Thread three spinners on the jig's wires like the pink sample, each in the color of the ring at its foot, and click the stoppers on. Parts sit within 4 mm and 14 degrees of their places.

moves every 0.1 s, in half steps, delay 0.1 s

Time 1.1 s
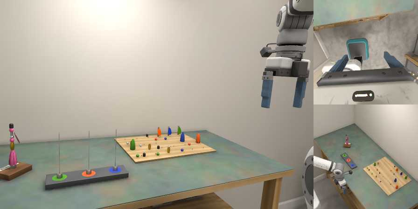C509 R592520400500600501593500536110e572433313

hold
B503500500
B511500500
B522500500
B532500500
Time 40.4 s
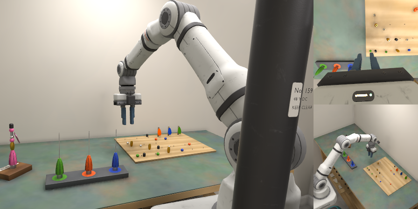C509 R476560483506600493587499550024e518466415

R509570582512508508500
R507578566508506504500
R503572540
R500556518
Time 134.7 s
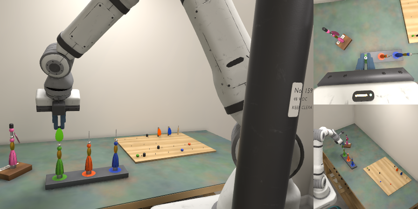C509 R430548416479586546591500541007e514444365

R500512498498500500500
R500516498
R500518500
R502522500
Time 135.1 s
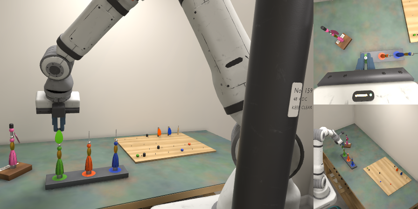C509 R430550416479587545591501541007e513444366

R500526500
R500528500
R500528500
R500522500
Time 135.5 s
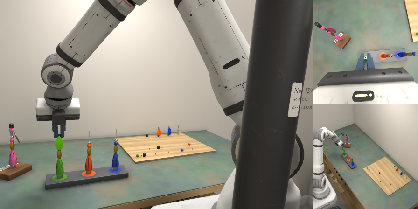C509 R430555416479587545591501541007e510446367

R500514500
hold
hold
hold
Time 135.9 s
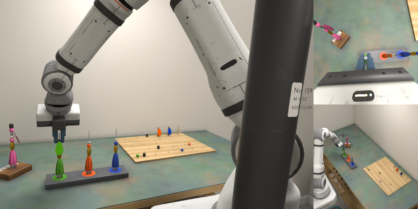C509 R430559416479587545591501541007e508447367

R500500500500500500513
hold
hold
hold
hold
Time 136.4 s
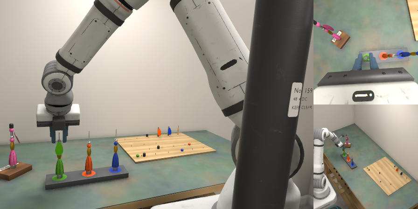C509 R430559416479587545591501541020e508447367

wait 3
R500478500
R500452500
R502424502
R506410508
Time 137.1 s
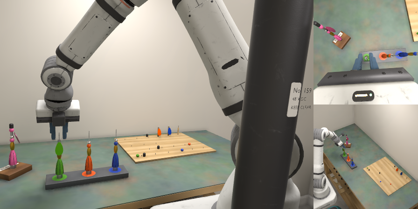C509 R430554416479587545591501541020e511445367

R520420536
R537444563500500498500
R547478585498500498500
R551502591
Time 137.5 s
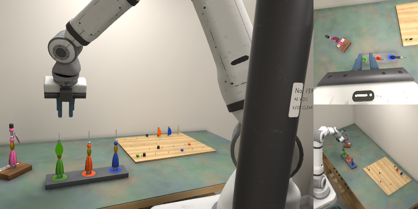C509 R434538423480587545591500541020e521441366

R553516593498500498500
R553522593496500498500
R553522591496500498500
R553522591498500498500
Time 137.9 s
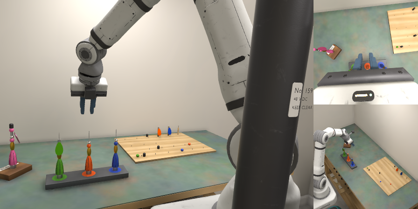C509 R445540442480588543591500541020e524441373

R553522591498500498500
R553522593496500498500
R553520593
R553520591498498498500
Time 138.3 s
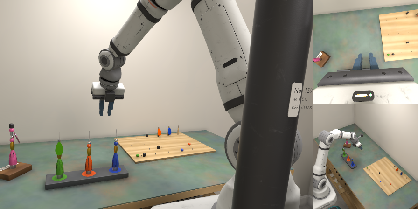C509 R457545462481590540591500541020e524444383

R553522591498498498500
R551522593496500498500
R553520591
R553520591498500498500
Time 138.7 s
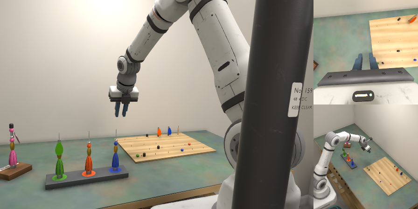C509 R468550482482591538591500542020e526449395

R553520591498500498500
R553522593496500498500
R553522591
R553522591498498498500
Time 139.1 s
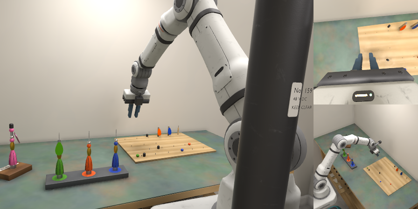C509 R480554501483592535591500542020e528456408

R551522591498498498500
R551522593498500498500
R553522593498500498500
R553520591498500498500
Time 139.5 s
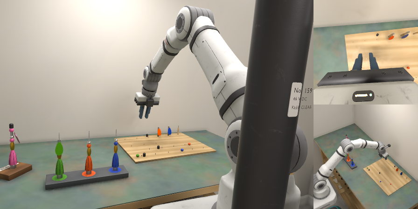C509 R491559521484593533590500543020e531467422

R553522591498500500500
R551524591498500500500
R549534587
R543542575
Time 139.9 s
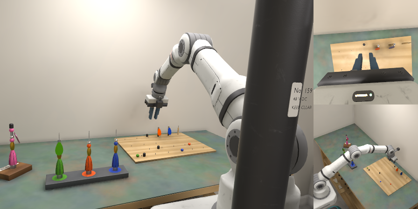C509 R503564540485594531590500543020e535484436

R529546550
R512542524
R504524508
hold
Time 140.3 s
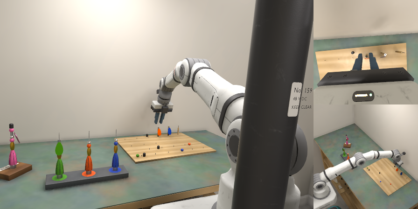C509 R509573551485594530590500543020e538501444

R500498500
hold
hold
hold
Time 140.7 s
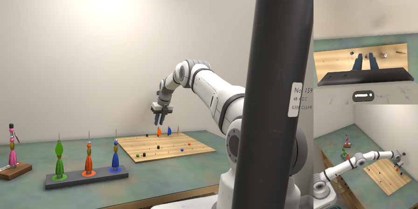C509 R510574552485594531590500543020e538502444

R500510500
R500520500
R500524498
R500518498
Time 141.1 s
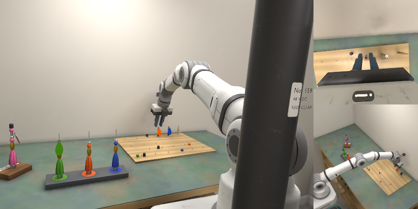C509 R510577552485594531590500543020e538503445

R500512500
R500508500
hold
hold
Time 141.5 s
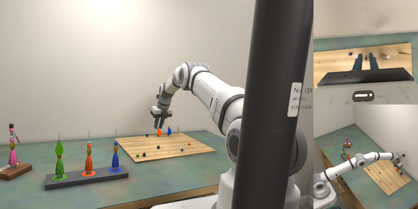C509 R509580552485594531590500543020e537504445

R500500500500500500480
hold
hold
hold
hold
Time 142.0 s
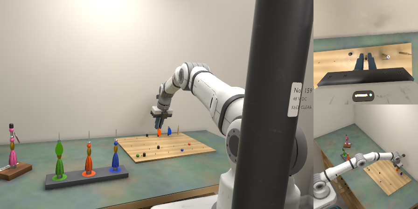C509 R509580552485594531590500543008e537504445

hold
hold
hold
R500478498
R498454492
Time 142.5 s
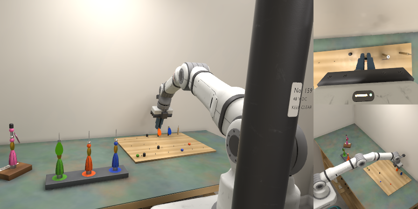C509 R509580552485594531590500543007e537504445

R488436470
R475434444
R465444420
R459458409498500498500
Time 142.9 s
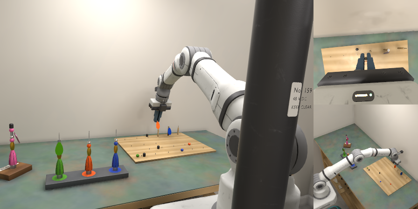C509 R506567544485594532590500543007e537491440

R457468405
R457470405
R459470403498502500500
R457468403
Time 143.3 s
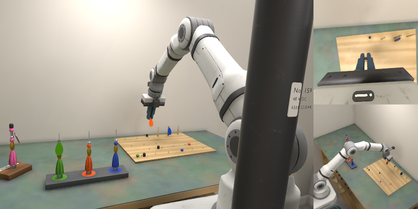C509 R496560524486594531590500543007e533471426

R455470403
R457470405496500500500
R457470405
R457470405
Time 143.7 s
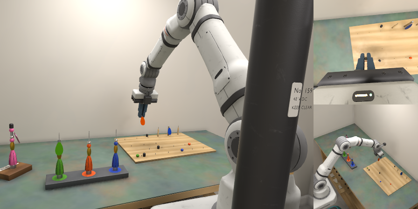C509 R487554503486594530591500542007e530458412

R457470405498502498500
R457470405
R457470405
R457470405498500500500
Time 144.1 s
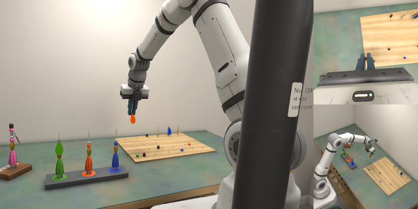C509 R477548483487595529591500541007e529449398

R457470405
R457470405
R457470405498502500500
R457470405
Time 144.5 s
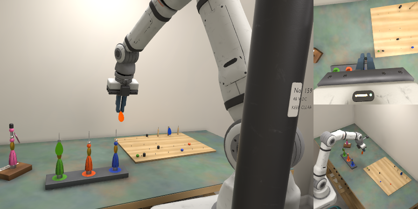C509 R468541463487595529591500541007e529443385

R457472405
R457476403498500500500
R457486403496500498500
R457500405
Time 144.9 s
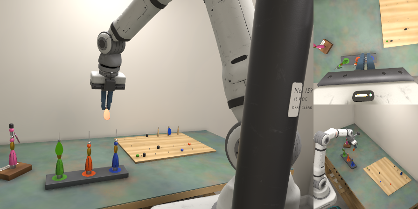C509 R458536442487595528592500540007e530439374

R461530419498500500500
R471554436
R484560464
R494550484
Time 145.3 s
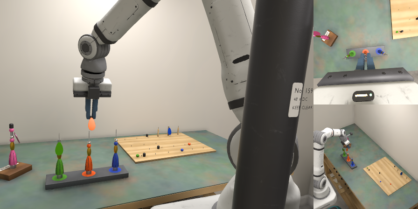C509 R451543426488595527592500540007e527439370

R498528496
hold
hold
hold
hold
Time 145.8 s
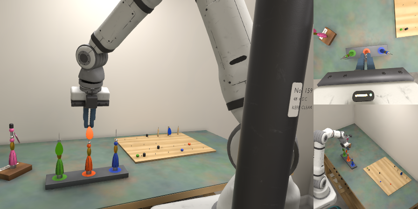C509 R450548425487595527591501540007e524440371

R502506500502500502500
R502512500
R500514498502500502500
R500516500
R500520500
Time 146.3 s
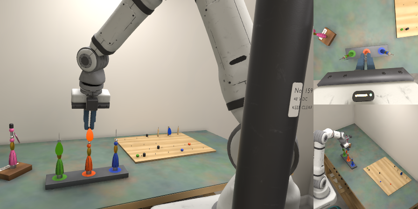C509 R450550425486595528592501540007e523441371

R500526500
R500530500
R500528500
R502522500
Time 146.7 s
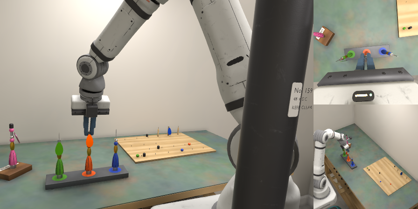C509 R450556425486595528591501540007e521442372

R500514500
hold
hold
hold
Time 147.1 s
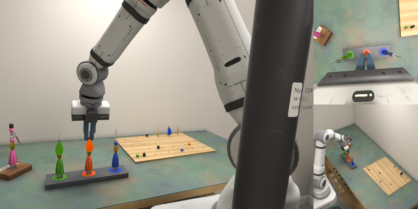C509 R450559426486595528592501540007e519443373

R502500498500500500513
hold
R500500500
hold
hold
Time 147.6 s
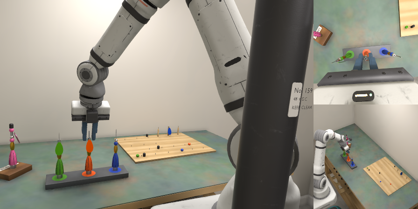C509 R450559425486595528592501540020e519443373

hold
R500476500
R500450500
R504424504
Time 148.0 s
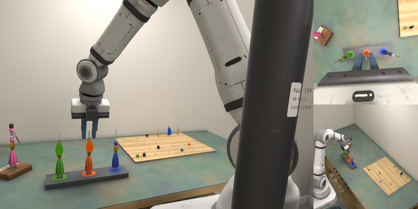C509 R450556426486595528591501540020e520442373

R510414516
R525436548
R541470577
R549502595502500500500
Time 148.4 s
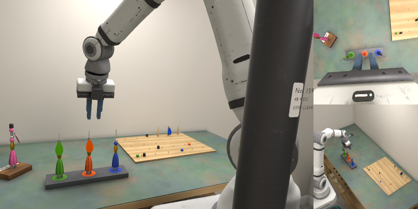C509 R454542432486595528591501540020e528439370

R551514597
R553518595504500500500
R553520595
R551520595504498502500
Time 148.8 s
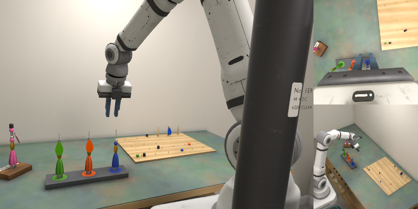C509 R465544453486594530591501541020e530440378

R551520597504498502500
R553520597504500502500
R551520597504500500500
R551518595504500500500
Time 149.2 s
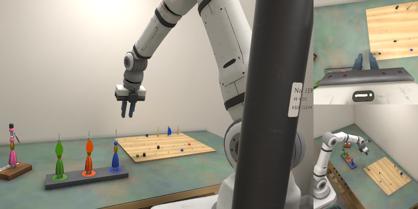C509 R477549473484594532591501541020e530444388

R551518595504500502500
R553520595504500502500
R553520597504498500500
R551520597504498500500
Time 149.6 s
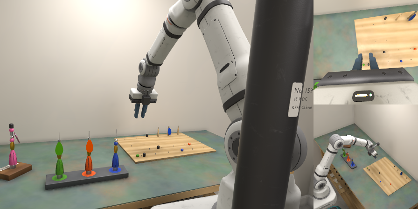C509 R488553493484593533591501542020e532449401

R551518595504500502500
R551518595504500502500
R551518595504500502500
R551520597504500502500
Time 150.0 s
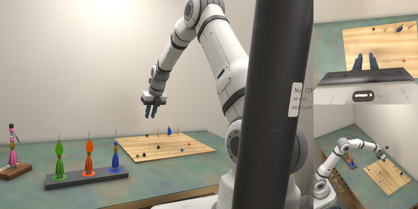C509 R499557514483592535590501543020e535458414

R553520597504500500500
R553520597504498500500
R551520595504498502500
R551520595504500502500
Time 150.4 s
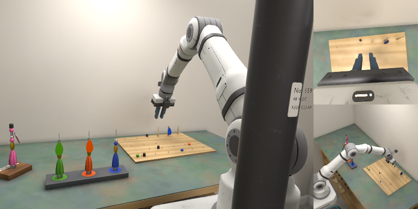C509 R511561535482591537590500544020e540470427

R551520595
R549530589504500500500
R543542579
R529546552
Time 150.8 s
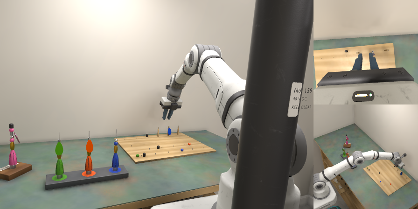C509 R522567554481590538590500544020e545489440

R512542526
R504524508
hold
hold
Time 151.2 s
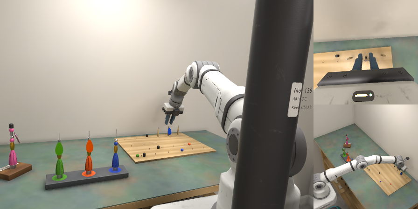C509 R525574559481590539590500544020e546502446

hold
hold
R500510498
R500520498
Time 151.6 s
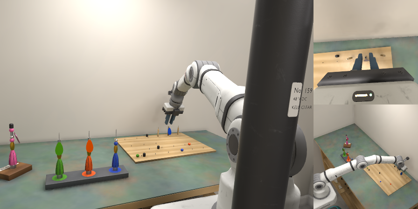C509 R524574559481590539590500544020e546502446

R500524500
R500518500
R500512500
R500508498
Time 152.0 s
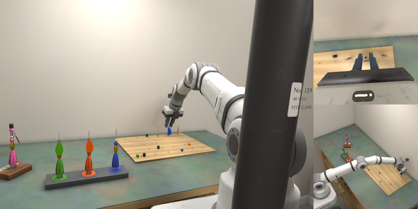C509 R524579559481590539590500544020e546503446

hold
R500500500
hold
R500500500500500500480
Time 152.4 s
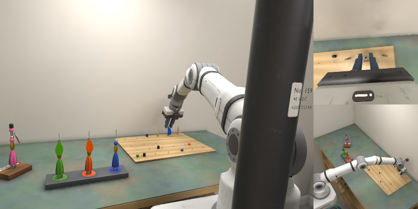C509 R524579559481590539590500544020e546504446

hold
hold
hold
hold
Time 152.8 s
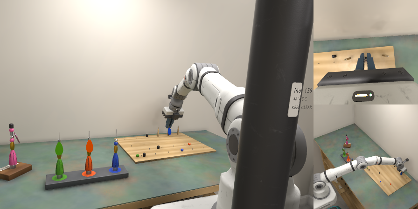C509 R524580559481590539590500544008e546504446

hold
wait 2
R500476500
R498450494
R490428472
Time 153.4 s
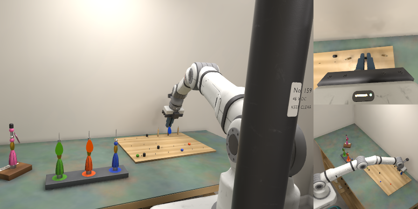C509 R524577559481590539590500544007e546503446

R477426444
R467438420
R461454405498500500500
R457466397
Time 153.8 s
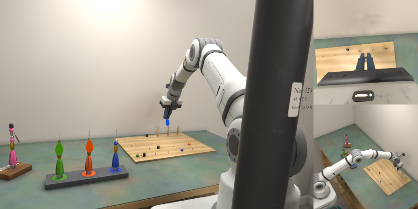C509 R519563546481590540590500543007e544484438

R457468397
R459468397496502498500
R459468397
R457470397
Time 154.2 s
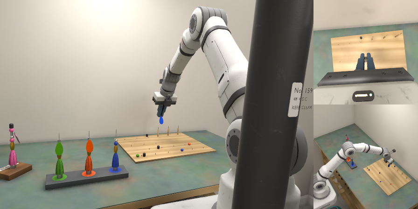C509 R510556525482590539590500543007e541465422

R457470397
R457470397
R457468397498502500500
R457468397496502500500
